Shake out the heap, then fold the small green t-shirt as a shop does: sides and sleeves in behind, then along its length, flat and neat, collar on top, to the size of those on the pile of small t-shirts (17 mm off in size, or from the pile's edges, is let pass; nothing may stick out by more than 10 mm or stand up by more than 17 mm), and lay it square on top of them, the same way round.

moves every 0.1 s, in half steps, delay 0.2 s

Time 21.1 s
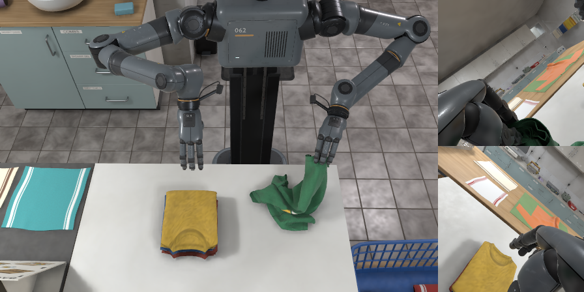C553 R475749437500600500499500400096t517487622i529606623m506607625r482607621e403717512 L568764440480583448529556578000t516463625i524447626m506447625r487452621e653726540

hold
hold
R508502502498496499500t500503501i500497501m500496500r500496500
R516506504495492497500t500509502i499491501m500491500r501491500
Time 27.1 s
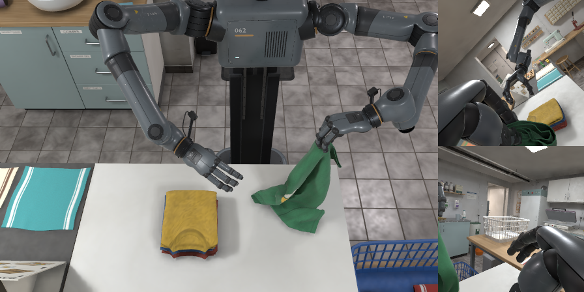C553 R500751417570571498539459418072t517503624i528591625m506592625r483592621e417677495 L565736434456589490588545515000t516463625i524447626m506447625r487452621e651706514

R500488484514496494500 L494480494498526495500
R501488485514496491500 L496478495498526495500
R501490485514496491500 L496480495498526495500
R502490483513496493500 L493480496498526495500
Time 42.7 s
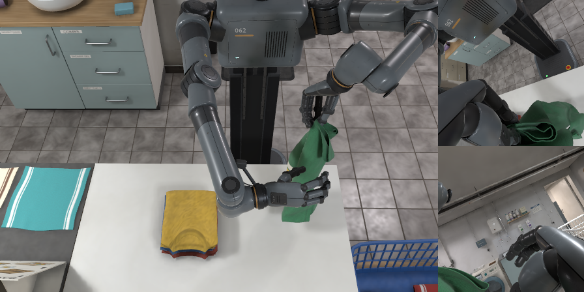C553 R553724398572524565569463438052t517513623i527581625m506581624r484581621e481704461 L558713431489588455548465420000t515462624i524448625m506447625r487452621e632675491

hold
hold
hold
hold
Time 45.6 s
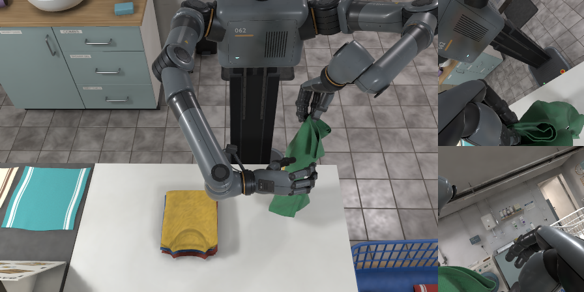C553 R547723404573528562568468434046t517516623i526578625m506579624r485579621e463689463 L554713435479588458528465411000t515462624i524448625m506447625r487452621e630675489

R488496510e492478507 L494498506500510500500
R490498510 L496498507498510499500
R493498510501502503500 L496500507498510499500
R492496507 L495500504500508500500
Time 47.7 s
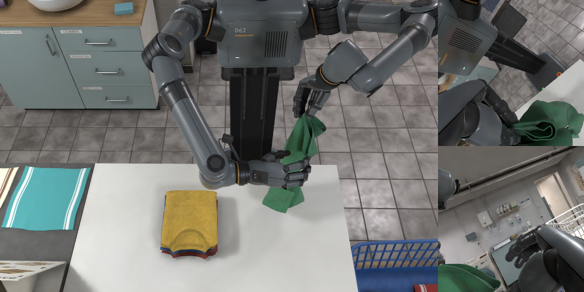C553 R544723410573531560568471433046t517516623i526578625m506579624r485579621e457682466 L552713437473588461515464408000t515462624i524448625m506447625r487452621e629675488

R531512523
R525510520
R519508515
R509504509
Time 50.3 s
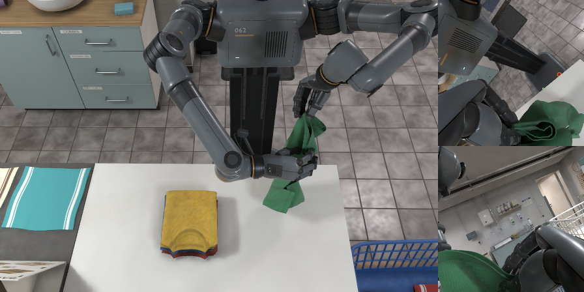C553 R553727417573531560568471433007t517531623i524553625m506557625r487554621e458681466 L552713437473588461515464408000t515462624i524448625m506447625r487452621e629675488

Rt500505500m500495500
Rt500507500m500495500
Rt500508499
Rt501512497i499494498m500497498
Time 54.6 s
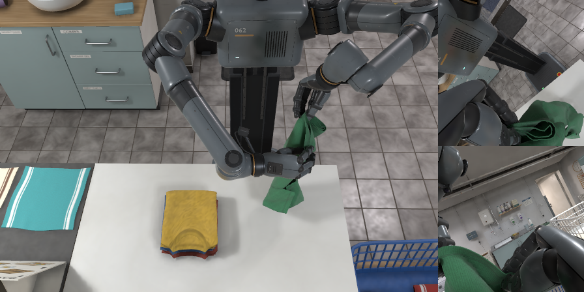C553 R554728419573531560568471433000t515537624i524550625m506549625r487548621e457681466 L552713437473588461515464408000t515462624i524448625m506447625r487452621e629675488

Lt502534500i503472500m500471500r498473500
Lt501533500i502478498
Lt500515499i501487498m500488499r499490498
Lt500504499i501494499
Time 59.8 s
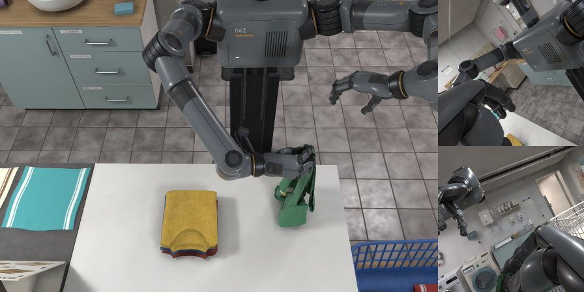C553 R554728419573531560568471433000t515537624i524550625m506550625r487548621e457681466 L580702439478597513583526450063t517493623i527414625m506413625r484414621e638679496

hold
hold
hold
L497498501
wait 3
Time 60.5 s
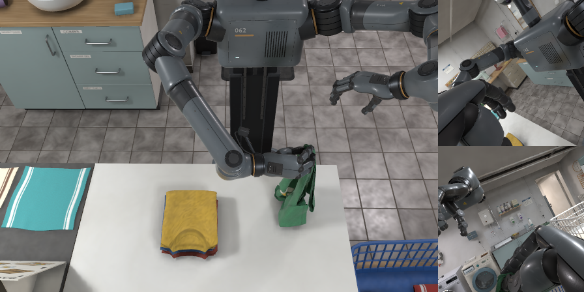C553 R554728419573531560568471433000t515537624i524550625m506550625r487548621e457681466 L580702439478597513583526451063t517493623i527414625m506413625r484414621e637679496

R499498502 L503502499502498501500t500498500i500501500r500502500
R497496501500498500500 L505504498504494502500t500492500i500504500m500502500
R497494501497498501500 L508504498506492501500t500498500i500502500
R496492503497496501500 L509504496506492501500t500493500i500504500m500503500r500501500
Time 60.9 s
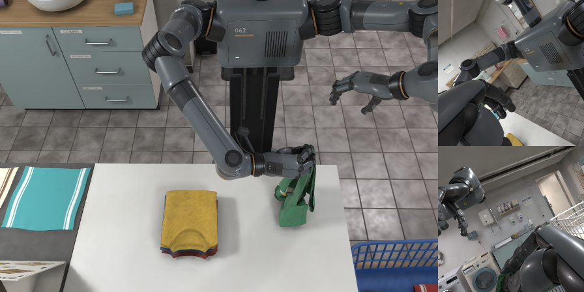C553 R554728419573531561568471433000t515537624i524550625m506550625r487548621e457681466 L580702439478596514584526452062t517492623i527415625m506413625r484415621e638679496

R495492502499496502500 L509504496506492501500t500502500i500499500
R495492502499496502500 L509506496506490501500
R495490502496496503500 L510506494506490501500i500499500
R494488503496496503500 L511508492508488502500
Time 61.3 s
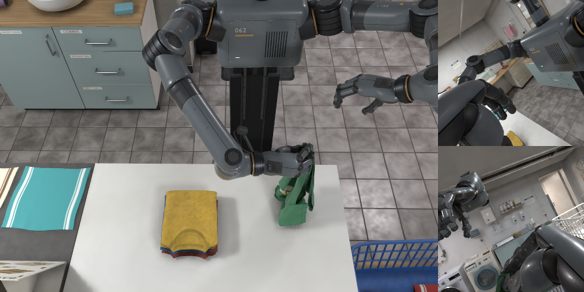C553 R553726419571532562570471435000t515537624i524550625m506550625r487548621e458680467 L581703438476596517586529458054t517487624i527417625m506416625r484416621e638680497

R494488503497496501500 L511510492508486502500
R494488503497494501500 L511510492508486502500
R492486502496494503500 L509512491511486501500
R491486504496494503500 L511512492512484502500
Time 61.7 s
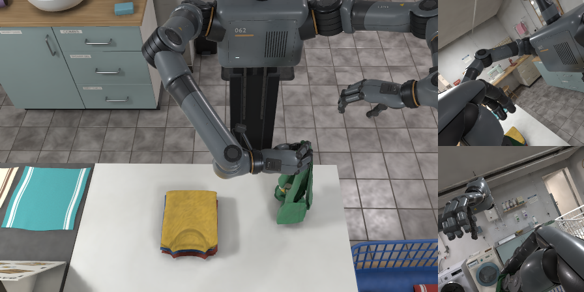C553 R551724420569535563572470438000t515537624i524550625m506550625r487548621e458678467 L584705436473594520589532469057t517490623i527417625m506416625r484416621e639681498

R491486504496492503500 L511514492512482502500
R489486503496492503500 L509516491511482501500
R490486506496492503500 L509516491511482501500
R491484504496494503500 L509516491512482504500
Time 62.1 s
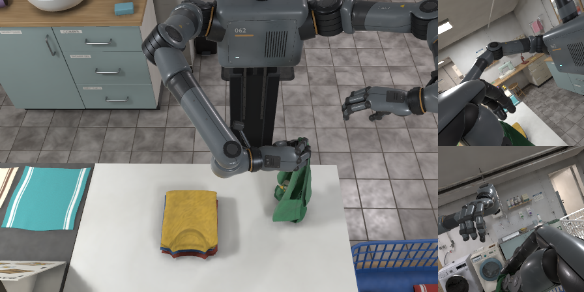C553 R549721421565538566576470443000t515537624i524550625m506550625r487548621e458677468 L586708434469592525592536483057t517490623i527417625m506416625r484416621e640683499

R489484503495494504500 L509518491513482505500
R488486505494492503500 L507520490512480502500
R490486506495492502500 L506520492512480502500
R490486506496492503500 L506522492512482502500
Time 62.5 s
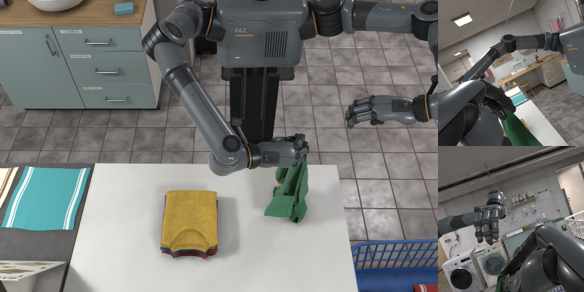C553 R547718422561542568580470447000t515537624i524550625m506549625r487548621e458674469 L588711432463588529592538500057t517490623i527417625m506416625r484416621e642685500

R490488506496492503500 L506522492512482502500
R490488506496492503500 L505520491512480502500
R490488506496492503500 L504522493512480502500
R490488506495494504500 L504522493512482502500
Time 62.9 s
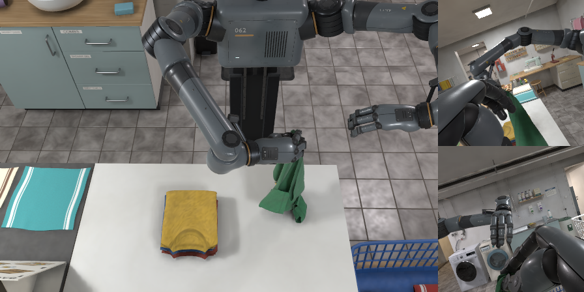C553 R545716423556545570583470453000t515537624i524550625m506549625r487548621e458673469 L589716431458585531591539517057t517490623i527417625m506416625r484416621e643686502

R489488508495494504500 L504522493512482502500
R489488508496492503500 L504524493512480502500
R490488506496492503500 L503524495512480502500e505498512
R490488506495492502500 L501524494512482502500
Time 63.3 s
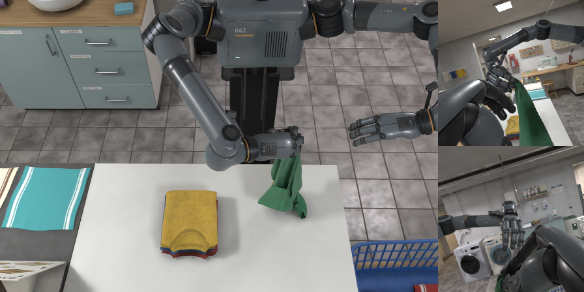C553 R542713424551549571586470459000t515537624i524550625m506549625r487548621e458671470 L589721429452581533586538534057t517490623i527417625m506416625r484416621e645687504

R489490508495492502500 L501524494512482504500
R489490508496492503500 L501526494514482503500
R491490509495492504500 L501524494516486504500
R491490509495492504500 L499526493517490507500
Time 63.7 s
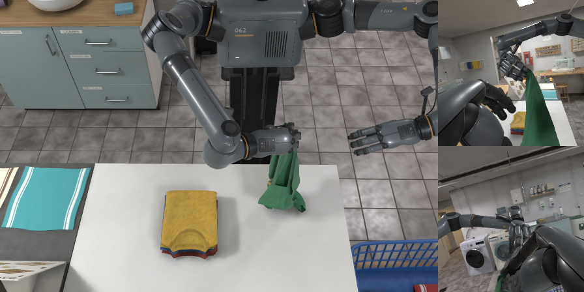C553 R540711426546552572589470465000t515537624i524550625m506549625r487548621e459669471 L590726427445577533580535549057t517490623i527417625m506416625r484416621e646688507

R489490508496494503500 L497530494519490508500
R489490508496494503500 L495530493520490509500
R488490510496492503500 L494532494519490508500
R490490510496492503500 L492532494519490508500
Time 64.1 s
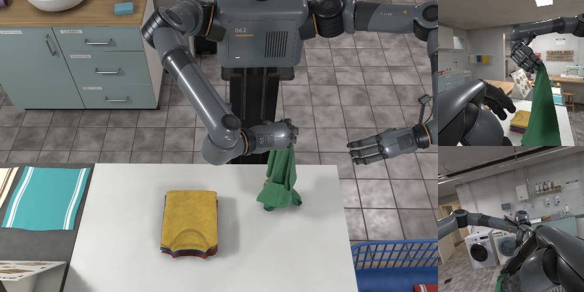C553 R538709427541556572591472470000t515537624i524550625m506549625r487548621e459667472 L589732426439569539573531560057t517490623i527417625m506416625r484416621e646690506

R491490509496492503500 L489534494519492508500
R491492509496492503500 L488534496520492506500
R489492508494492503500 L489536494520490506500
R488490510494492503500 L487536495519490508500
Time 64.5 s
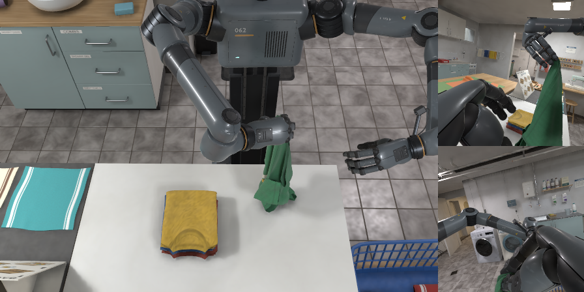C553 R535707429535559573593473476000t515537624i524550625m506549625r487548621e459666473 L587739425432559544567526569057t517490623i527417625m506416625r484416621e645693503

R489490512496492503500 L486536497519490508500
R489492512496494503500 L484536496519490508500
R490494510496494503500 L484538496519492508500
R491494509496494503500 L484536496517492507500
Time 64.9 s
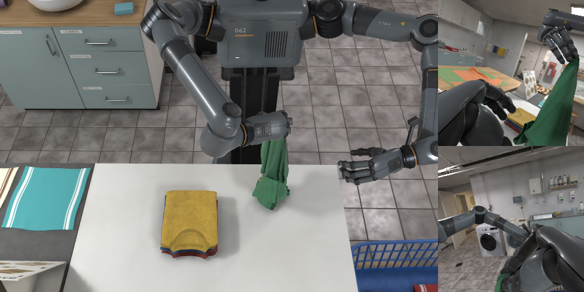C553 R533706432530562572595474483000t515537624i524550625m506549625r487548621e458664474 L584746424426549547561518577057t517490623i527417625m506416625r484416621e645696501

R494494508496494503500 L484532496515492506500e493506487
R493494510496494503500 L486530497515492506500e493506487
R491494509497494501500 L485528499513492505500e495514488
R491494509497494501500 L487528500512494504500e498518495
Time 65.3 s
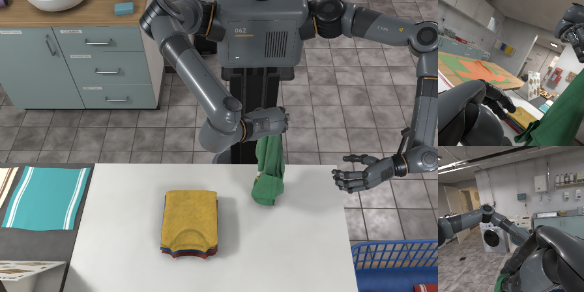C553 R531705433526565571596475488000t515537624i524550625m506549625r487548621e458662475 L580754423421539548555511583057t517490623i527417625m506416625r484416621e644700498

R494496508498496504500 L487524500512494504500e496514491
R494496506498496504500 L489524499512494504500e497510494
R495496504497496501500 L489520499510496503500
R495496504 L489518499508496502500
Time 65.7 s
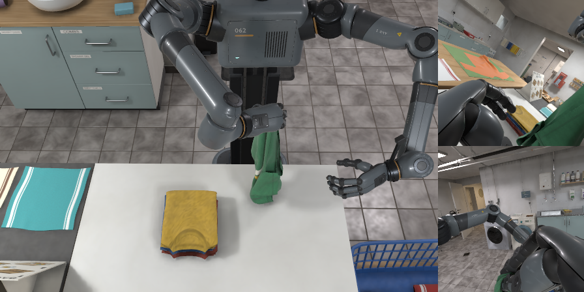C553 R529704435522567571597477491000t515537624i524550625m506549625r487548621e458661476 L577759423418531547551505586057t517490623i527417625m506416625r484416621e643703496

R494498506499498502500 L491516500505496503500
R495498504499498502500 L493512501505496503500
L496506500
R502500501500498500500
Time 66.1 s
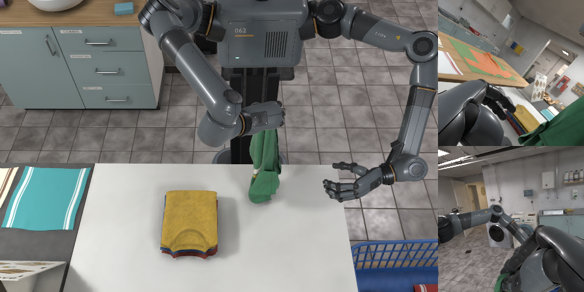C553 R528703436520568571597478494000t515537624i524550625m506549625r487548621e457660477 L575763422415527546548501588057t517490623i527417625m506416625r484416621e642705494

hold
R500500500
hold
hold
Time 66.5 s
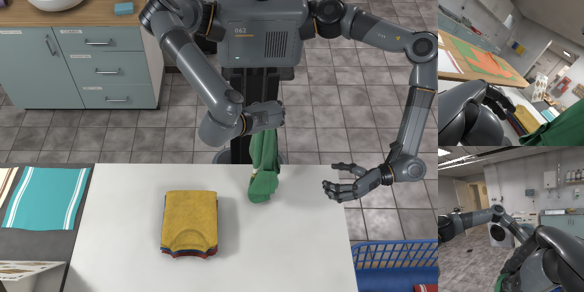C553 R528703436519568571597478495000t515537624i524550625m506549625r487548621e458661477 L575763422415526546548500588057t517490623i527417625m506416625r484416621e642705494

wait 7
R499508502 L504502500500502500500
R499520502 L508504498499504497500
R502530501 L511506497499506497500
R502536501 L514504496497506496500
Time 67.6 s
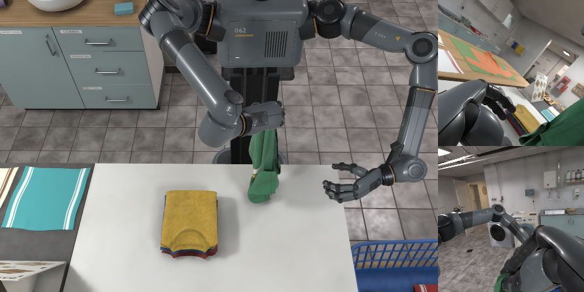C553 R528704437519568571597478495000t515537624i524550625m506550625r487548621e457661477 L576764422416526547549500587057t517490623i527417625m506416625r484416621e642706494

R503540504e503506495 L519506494497508496500
R503542506e506506494 L522506493497510496500
R505536507498500499500 L522508493496510495500
R508526506496498500500 L522510493496508495500
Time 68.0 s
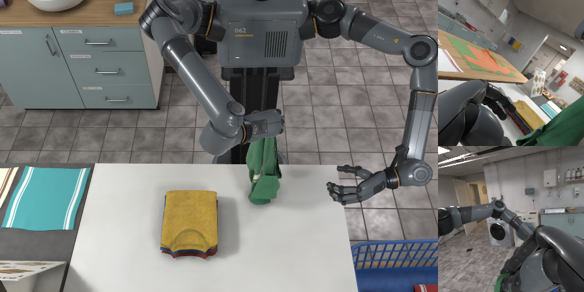C553 R528713437519568571597478495000t515537624i524550625m506550625r487548621e458662475 L579765421419529551553500585057t517490623i527417625m506416625r484416621e640707492

R514518508493494501500 L522508493496510495500
R519516510492490502500e529494497 L523508494497510496500
R527514510490490502500e538490500 L523508494497510496500
R536512510490490502500e537492499 L523510494496510495500
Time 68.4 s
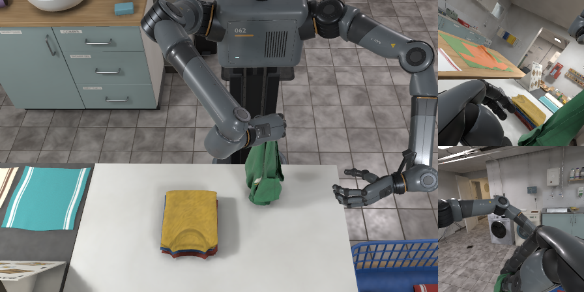C553 R531719438517570569597478499000t515537624i524550625m506550625r487548621e459664474 L584767420424533556559501580057t517490623i527417625m506416625r484416621e638709488

R541510513489490503500e535494498 L522510493496510495500
R544510515490490502500e542492502 L522508493497508494500
R549508515490490502500e552490505 L521508495497508494500
R553504515490490502500e550494504 L521506495496510495500
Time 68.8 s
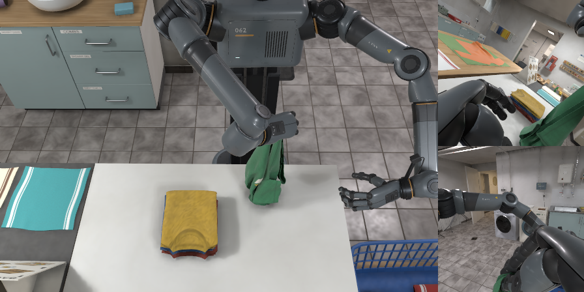C553 R539721441511576564598480508000t515537624i524550625m506550625r487548621e467662474 L590770419429537560565501576057t517490623i527417625m506416625r484416621e634712485

R552504514490492502500 L519508494497510496500
R545502513493494501500 L516506495497508496500
R536500510493494501500 L511504497
R526500507 L506502497499504497500
